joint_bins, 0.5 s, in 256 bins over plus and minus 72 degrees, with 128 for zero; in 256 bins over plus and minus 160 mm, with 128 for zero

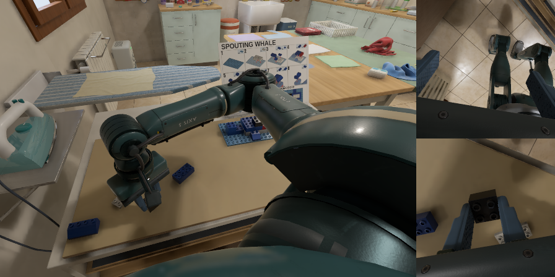R joints 76 41 -85 124 -102 92 80, 352 -123 892, 2 0 -100, -5 100 0, 30. L joints -6 121 33 125 -50 91 -133, 301 282 1125, 0 0 -100, 0 -100 0, 110. Torso joints 374. Base. Head -45 43. Camera 88 -59 1308, 52 -52 -68, -71 -71 0

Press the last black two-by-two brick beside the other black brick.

132 163 139 133 141 131 112 45 128 128 128 128 128 128 128 255 128 128 128 128 128 128
